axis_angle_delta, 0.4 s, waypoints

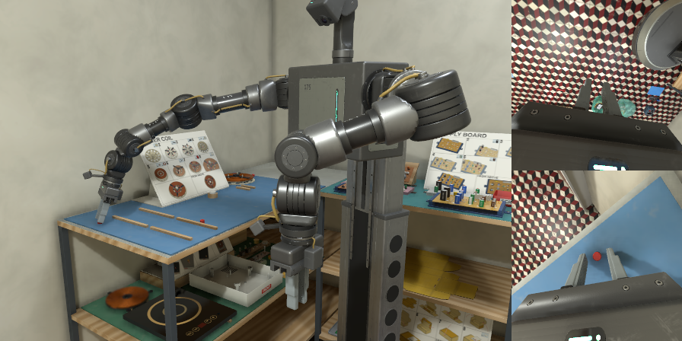R 721 -479 868, 37 0 -93, -1 -100 0, 36. L 500 400 913, 0 0 -100, -94 -35 0, 20. Base. Camera 924 983 1312, -49 -85 -20, -87 50 -1

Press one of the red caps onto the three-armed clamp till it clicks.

right position: -0.1 -0.1 -0.6; rotation: 0.15 -0.99 -0.02 0.2; gripper: 0.7
left position: -0.1 0.0 0.1
base: 0.0 0.0 0.0
